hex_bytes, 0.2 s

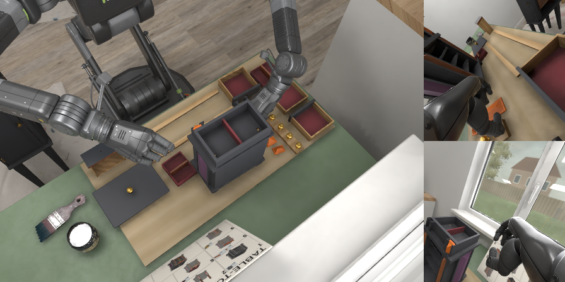R -97 799 360, 61 79 1, 70 -53 -47, 8, tips 17 29 106, 19 60 107, 6 44 68, -10 41 60, -20 38 55. L 155 1071 586, 9 98 -15, 85 0 53, 28, tips 16 -17 107, 16 -76 108, 6 -43 74, -10 -40 66, -22 -39 59. Base. Camera 1887, 1 90 43, 100 -1 0

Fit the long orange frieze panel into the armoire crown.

800800800800800800EB98008008008008008008008008008008008008008008008177FD8BE800800800B5D800800800800800800800800800800800800800800800800800800
